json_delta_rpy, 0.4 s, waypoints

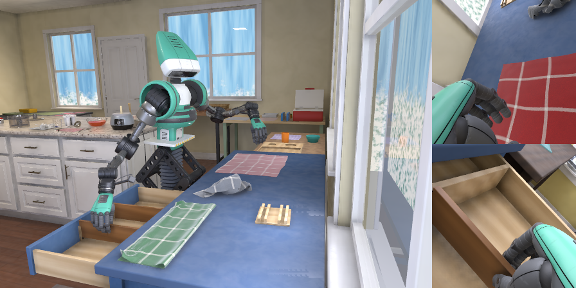R 30 -661 763, 4 2 -100, 30 -95 -1, 4, tips 15 38 124, 17 58 125, 3 54 125, -12 50 119, -27 53 109. L 428 202 959, 0 1 -100, -57 82 0, 32, tips 15 -23 124, 21 -70 125, 4 -70 125, -13 -71 122, -28 -73 110. Base. Camera 813 -1618 1329, -32 92 -20, 95 32 -3

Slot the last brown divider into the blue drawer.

{"right": {"position": {"x": 0.2, "y": -0.8, "z": -13.9}, "rotation": {"roll": -0.1, "pitch": 0.0, "yaw": -0.3}, "grip": 0.00, "thumb": {"thumb_x": 2.6, "thumb_y": 34.7, "thumb_z": -18.7}, "index": {"index_x": 2.8, "index_y": -22.6, "index_z": -10.3}, "middle": {"middle_x": 1.4, "middle_y": -7.0, "middle_z": -3.1}, "ring": {"ring_x": 1.0, "ring_y": -3.1, "ring_z": -1.0}, "little": {"little_x": -0.1, "little_y": -0.5, "little_z": -0.5}}, "left": {"position": {"x": 0.0, "y": -1.1, "z": 0.3}, "rotation": {"roll": 0.0, "pitch": 0.0, "yaw": -0.1}, "thumb": {"thumb_x": -0.1, "thumb_y": 0.3, "thumb_z": -0.2}, "index": {"index_x": 0.4, "index_y": -0.5, "index_z": 0.1}, "middle": {"middle_x": 0.0, "middle_y": 0.2, "middle_z": 0.5}, "little": {"little_x": 0.2, "little_y": 0.5, "little_z": 0.0}}, "base": {"forward": 0.1, "left": -0.1, "turn_left": 0.0}}
